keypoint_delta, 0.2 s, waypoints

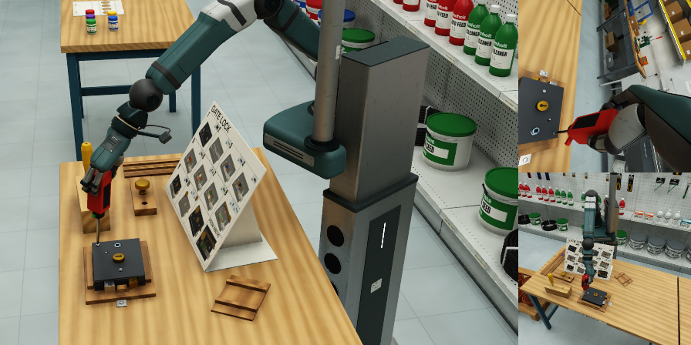R -341 854 1462, -31 93 22, -50 4 -87, 37, tips 17 20 124, 23 71 126, 6 73 126. Base. Camera 1080, 2 48 87, 100 -3 0

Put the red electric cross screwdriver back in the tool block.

R500494501493501486507500512t501527492i499487497m500484494 B500500500
